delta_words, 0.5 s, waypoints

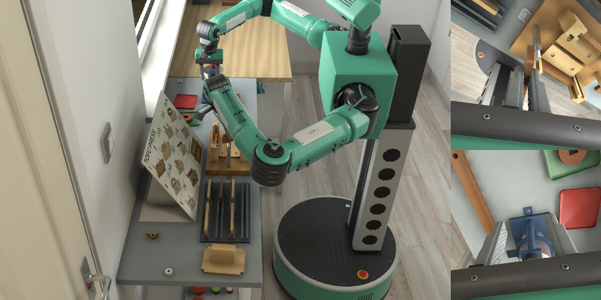R -75 1039 1788, 0 100 0, -100 0 4, 50. L 4 1025 1367, 19 98 9, -40 0 92, 7. Base. Camera 1219, -1 63 78, 100 1 0

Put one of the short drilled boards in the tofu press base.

R down 1 away 1 L left 21 down 35 away 52 cw 25 close 7 B500500500
